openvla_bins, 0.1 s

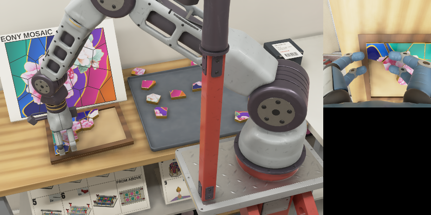R -302 116 1255, 3 78 63, -33 -58 74, 49, tips 18 -34 132, 18 32 131, -18 35 132, -18 -33 132. Base. Camera 903, -4 -78 -63

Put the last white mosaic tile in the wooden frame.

146 118 133 128 119 121 99 128 129 128 128 128 128 128 128 128 128 128 128 128 128 128
